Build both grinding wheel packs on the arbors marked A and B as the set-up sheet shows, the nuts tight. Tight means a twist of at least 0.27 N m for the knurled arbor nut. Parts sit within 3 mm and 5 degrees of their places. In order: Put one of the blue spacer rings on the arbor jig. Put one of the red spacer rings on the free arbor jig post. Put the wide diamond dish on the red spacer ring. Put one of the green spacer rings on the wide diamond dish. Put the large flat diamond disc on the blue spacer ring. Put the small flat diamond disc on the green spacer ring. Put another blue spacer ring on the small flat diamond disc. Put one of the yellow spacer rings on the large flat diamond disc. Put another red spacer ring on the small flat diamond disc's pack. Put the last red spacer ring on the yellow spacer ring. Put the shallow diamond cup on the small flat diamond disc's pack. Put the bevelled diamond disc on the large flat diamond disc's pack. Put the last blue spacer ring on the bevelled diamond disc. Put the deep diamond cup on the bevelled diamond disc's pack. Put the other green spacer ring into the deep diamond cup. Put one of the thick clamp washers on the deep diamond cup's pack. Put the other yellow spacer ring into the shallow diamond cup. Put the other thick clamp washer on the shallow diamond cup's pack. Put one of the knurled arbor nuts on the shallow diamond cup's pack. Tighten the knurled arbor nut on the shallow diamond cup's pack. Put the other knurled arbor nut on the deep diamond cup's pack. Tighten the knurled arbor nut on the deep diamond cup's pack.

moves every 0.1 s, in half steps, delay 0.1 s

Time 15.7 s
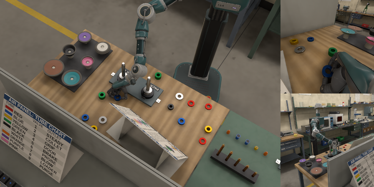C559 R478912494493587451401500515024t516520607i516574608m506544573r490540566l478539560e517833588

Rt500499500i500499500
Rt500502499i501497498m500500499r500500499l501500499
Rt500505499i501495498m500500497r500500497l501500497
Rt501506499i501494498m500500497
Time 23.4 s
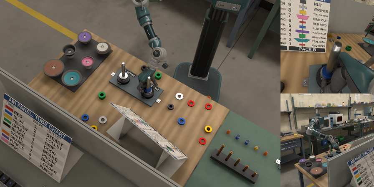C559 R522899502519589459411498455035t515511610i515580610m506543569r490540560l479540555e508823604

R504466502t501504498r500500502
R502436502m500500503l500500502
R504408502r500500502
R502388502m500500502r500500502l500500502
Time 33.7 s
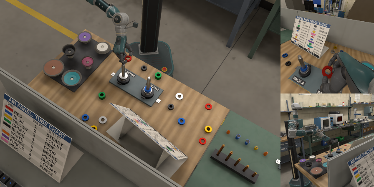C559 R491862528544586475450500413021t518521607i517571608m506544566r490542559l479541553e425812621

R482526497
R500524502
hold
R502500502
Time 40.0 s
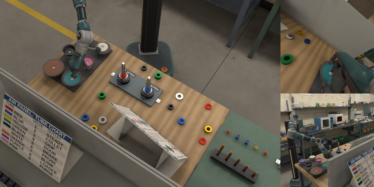C559 R422887519503600493445496417033t516513609i515580610m506543574r490540566l478539560e424813623

R456518497504500510500
R482510501502500506500
hold
hold
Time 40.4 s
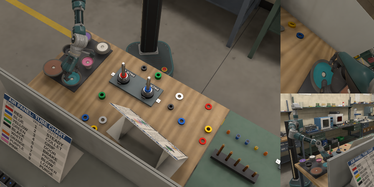C559 R414891518497600496445495417033t516513609i515580610m506543574r490540566l478539560e427815620

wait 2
Rt500499501i500503501m500500501
R502498502t500489508i500516504m499506515r500500503l501500502
Rt501474510i502531503m498531536r498512532l500501518
Rt500461502i504541497m498560537r496549549l496525542
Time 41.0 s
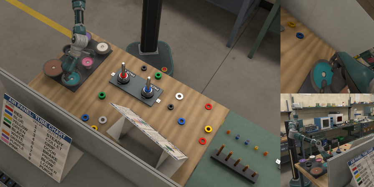C559 R414891518497600496445495417039t516511612i515585612m506544578r490540566l479539560e427815620

Rt499462490i506533493m499572520r495585533l491565536
Rm500559498r498573510l491581507
Rr502539493l494558486
Rr502516492l499526481
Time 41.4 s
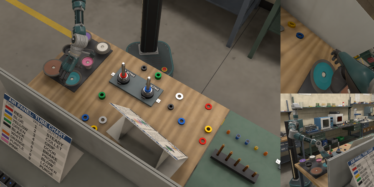C559 R414891518497600496445495417096t514471613i521628608m504618614r485614613l471598603e427815620

Rm500501500r501506497l501505495
R502510504t500506505i500495504m500496504r500499502l502499501
R502526506498500502500r500496504
R504536508i500495504m500495504
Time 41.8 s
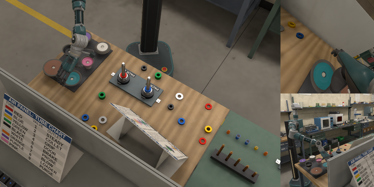C559 R414892518497600495445495417096t515465608i521628608m504628610r487627607l470622588e427815620

R504530506498500500500t500501500i500501500m500499500
R504518504t500503501i500499500m500499500
Rt500499500i500501500
Rt500501500i500498501m500499501
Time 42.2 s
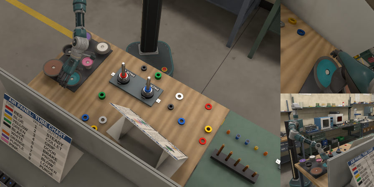C559 R414898519497600495445494417096t515470612i521625611m504625613r487624610l471620590e428817619

Rt500504502i500496502m500498501
Rt500499500i500498501m500499501
Rt500499500m500501500r500496503l501497503
Ri500501501m500499502r500497502
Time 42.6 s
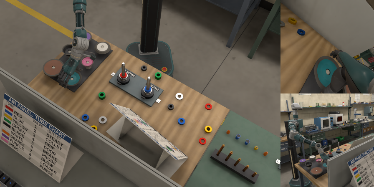C559 R414898519497600494445494417096t515473613i521622613m504623613r487624610l471620590e428818619

Rt500503502i500497503m500496504r500495504l501495504
Ri500496504m500495504r500495504l500495504
Ri500494504m500494504r500495504l500496504
Rt500502502i500494504m500494504r500494504l500496504
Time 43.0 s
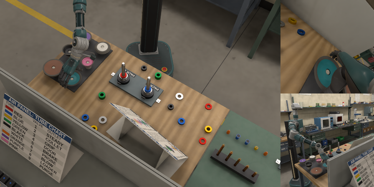C559 R414898519497600494445494417096t515473614i521621615m504620617r487619614l472614595e428818619

Rt500503502i500493504m500495503r500494503l500495504
Rt500503502i500495503m500495503r500494503
Rt500504502i500495503m500495503r500494503l500495504
Rt500504502i500501500m500495503l500494504
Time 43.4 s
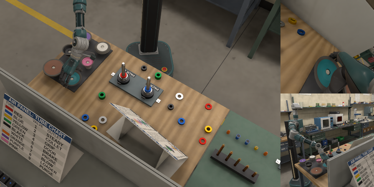C559 R414898519497600494445493417096t515477617i521614620m504614621r488612619l472607600e428818619

Rt500504502i500501499m500495502r500495502
Rt500504502m500495502r500501500l500497502
Rt500505503m499500500r500501500l500497501
Rt500505503m500501500l500497502
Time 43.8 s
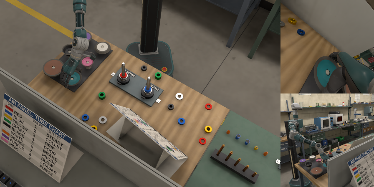C559 R414898519497600494445493417096t515482620i521614619m504609624r487609621l472601604e428818619

Rt500505503l500498501
Rt500502500m500498500r500498500l500505497
Rt500507502i500498501m500496501r500497501
Rt500510502i500496502m500494501
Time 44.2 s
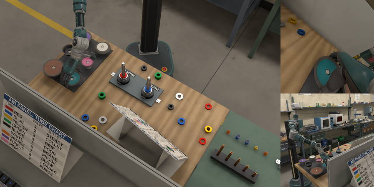C559 R414898519497600495445494417096t515484621i521614619m504611623r487610620l472600605e428817619

hold
Ri500497501r500497501
Ri500497501m500495501
Rt499506502r501496501
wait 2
Rt499513503i500495502m501494502
Rt499515503i500494502
Rt499516503m501493501l500500501
hold
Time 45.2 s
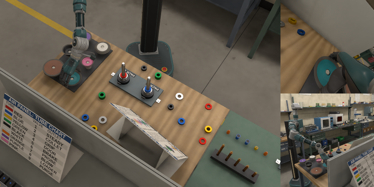C559 R414898519497600495445494417096t515488622i521611620m504609624r488608621l472604602e428818619

Rt498514503i499494502m500492501r500496501
R502494502t498513503
R502490502
R502484502
R504468504
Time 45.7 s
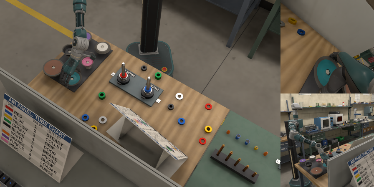C559 R414898519497600495445494417096t515488622i521611620m503609624r487608621l472604602e428817619

R504450504
R514428504
R528412507
R554412508e490468508
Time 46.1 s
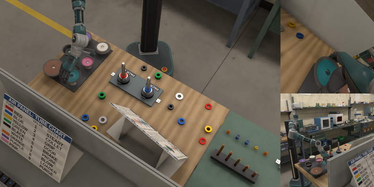C559 R414890519497600494445493417096t515487622i521611620m503608624r487608621l472604602e425814622

R580426510
R600446513
R608458513
R610464513
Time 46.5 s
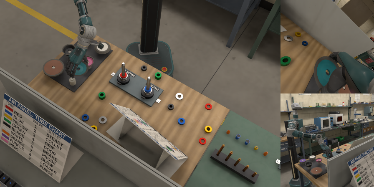C559 R428875521496600494445493417096t515487622i521611620m503608624r487608621l472604602e424809624

R612464513500500500500
R612464515e517492473
R612464515e523492465
R610466513e527490461
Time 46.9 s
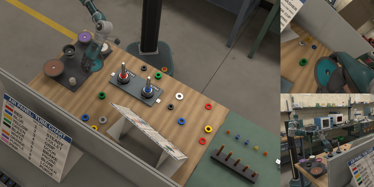C559 R450868523496600494445493417096t515487622i521611620m503608624r487608621l472604602e426808620

R612466513
R612466513
R612466515
R606474513
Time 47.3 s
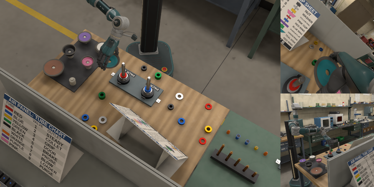C559 R471862525496600494445493417096t515487622i521611620m503608624r487608621l472604602e432807612

R598488513e545498455
R570510510
R536526507
R510528504t498514503i500495502m501493502r501496501
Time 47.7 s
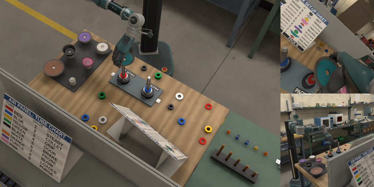C559 R490860527496600494445493417096t515487622i521611620m503608624r487608621l472604602e440807603

hold
hold
hold
R500498502
R488504498498500498500
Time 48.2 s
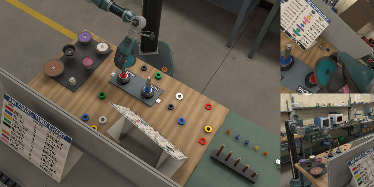C559 R491863527496600495445494417096t515487622i521611621m504609625r488608621l472604602e441808603

R478512495498500496500
R480518497498500496500
R492520500
R502520502
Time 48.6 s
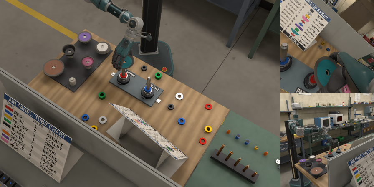C559 R488866526499600494445494417096t515487622i521611621m504609625r488608621l472604602e439810605

R504520502
R504520502498500498500
R500520502496500496500
R500522504490500488500
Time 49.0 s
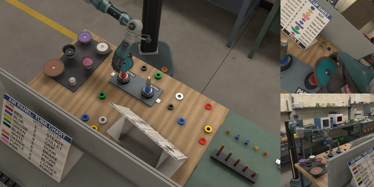C559 R488870526499600493445494417096t514487622i521611621m504609625r488609621l472604602e439812605

R500524504485498480500
R500526504479496471500
R498530504477496467500e465516543
R498532504477498465500t500513503i499496501m501492501e467516543
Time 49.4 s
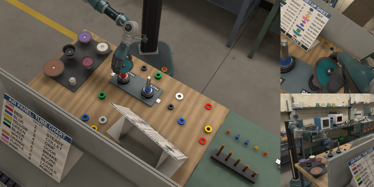C559 R488875526512598484445493417096t514487622i521611621m504609625r488609620l472604602e435815610

R498536504479498465500e471518541
R498544502481498469500
R500552502483498475500
R500554502488498486500
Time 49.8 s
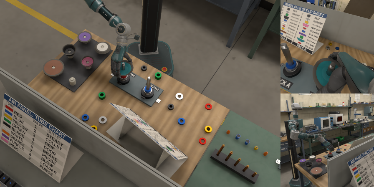C559 R488882526534590471445494417096t514487622i521610621m504608624r488608620l472604602e429819618

R502550502
R502536500
R502524500
hold
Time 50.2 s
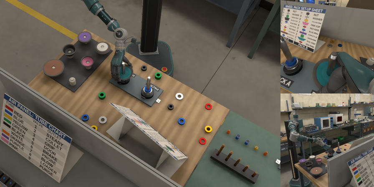C559 R488892526540586467445494417096t515487622i521610621m503608624r488608620l472604602e429824619

hold
hold
R502498502
Ri500498501m501494501r499495502l500501500
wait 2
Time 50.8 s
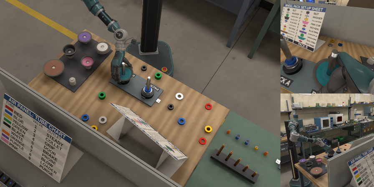C559 R489893526540586467445493417096t515487622i521610621m504608624r488609620l472605602e430824619

Rt499508502i500498501m501496501r500497501l500499501
Rt500501500i500499500m500499500r501500500l500501500
Rt500499499i500501499m500501499r501501499l500502499
Rt500498499i500502499m500501499r500502499
Rt499498499i500503498m500502499r500502499l500503498
Rt499497499i500503498m500503499r500503498l500503498
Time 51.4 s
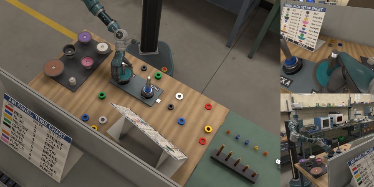C559 R489893526540586467445494417096t516485621i521611620m503609624r488610620l472606601e430824619

Rt500493497i500509494m500509494r500508495l500510492
Rt503490495i500509495m500509494r500508494
Ri500506497r500507496
Rt501496497i500501500r500503498
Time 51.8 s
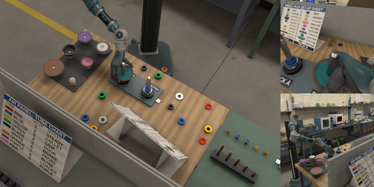C559 R489893526540586467445494417096t516478618i521619615m503617619r488617615l472614595e430824619

R502490502t497499498i500498501m501501499
R500468502t498500499
R500438502
R502408502
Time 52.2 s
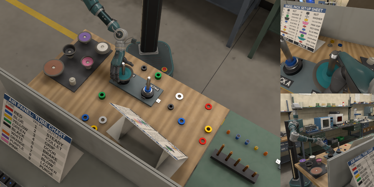C559 R489890526540586467445493417096t515474615i521619615m504620617r488620613l472616594e429823620

R508390504
R516382506502496500500e488450502
R536404511504488500500
R570454514504476500500
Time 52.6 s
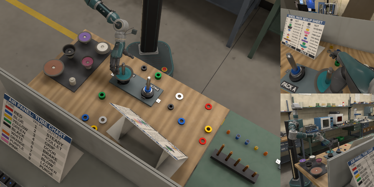C559 R489871526540586468446494416096t515474615i521619615m504620617r488620613l472616594e426816621

R599510519504468498500
R609544519504466498500
R605556519504466500500
R603560521504466500500e541526459
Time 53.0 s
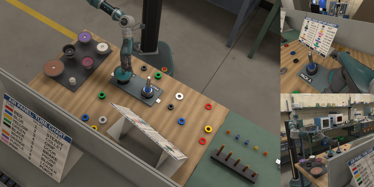C559 R506868529546586478462496408096t515474615i521619615m504620617r488620613l472616593e430816616

R603562521504466500500e545528459
R597570519504468500500e547530461
R583582519504474500500e549538468
R560592512502482500500e543546479
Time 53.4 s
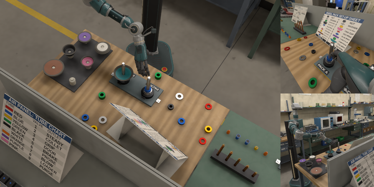C559 R526881534549587492485500401096t515474615i521619615m504620617r488620613l472616593e439822607

R536592509500490500500e534548491
R516574504
R506546504498498500500
R502522502
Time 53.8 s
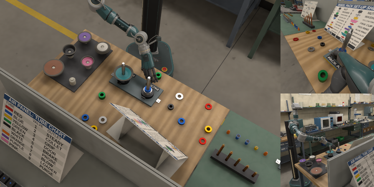C559 R535899535550587497494501400096t515474615i521619615m504620617r488620613l472616593e446830605

R500506502500500500500
hold
hold
R502498502
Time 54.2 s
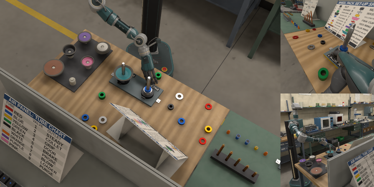C559 R535902536550587498494501400096t515474615i521619615m504620617r488620613l472616593e447832605

Rt500501501i499499502m500496501
Rt500504503i497495504m499472503r499485504l499498502
Rt502508506i495490507m500439487r500445498l501471513
Rt500511506i495488506m501435469r502427474l505435502
Rt502510505m503455460r503441450l507429471
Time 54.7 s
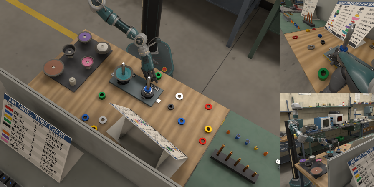C559 R535901536550587497494501400096t516479619i517613621m504573613r487582616l472598604e447832605

Rt499506503m502483472l505455456
Rr501494481l502488467
Ri500503499m500499494r500500498l500501487
R502500502t499503501i500499500r500500497l501501494
